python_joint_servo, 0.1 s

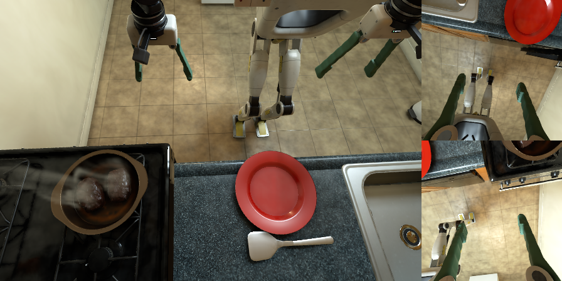R joints 36 129 2 117 -76 38 121, 388 -549 222, 0 0 -100, 0 -100 0, 124. L joints 169 -6 -97 90 -76 47 -170, 430 -67 271, -1 0 -100, 0 -100 0, 124. Torso joints 394. Camera 780 -463 673, -38 6 -92, 6 100 4
right.servo_j([0.629, 2.256, 0.036, 2.044, -1.329, 0.658, 2.111])
right.gripper.move(0.124)
left.servo_j([2.942, -0.105, -1.691, 1.576, -1.326, 0.824, -2.975])
left.gripper.move(0.124)
torso.move(0.394)

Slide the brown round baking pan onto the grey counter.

right.servo_j([0.664, 2.249, 0.040, 2.048, -1.347, 0.660, 2.105])
left.servo_j([2.951, -0.105, -1.663, 1.573, -1.361, 0.813, -2.983])
torso.move(0.370)
